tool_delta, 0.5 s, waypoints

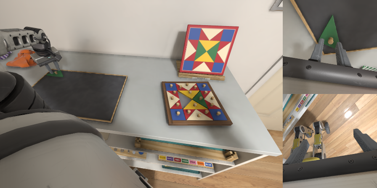R 378 183 -84, 0 100 0, 78 0 -63, 110. L -503 399 557, -21 97 15, -60 -1 -80, 29. Base. Head 39 47. Camera 1242, 0 74 68, 100 0 0

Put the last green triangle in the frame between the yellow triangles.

R500500500 L502501508500500500471 B500500500 E500500
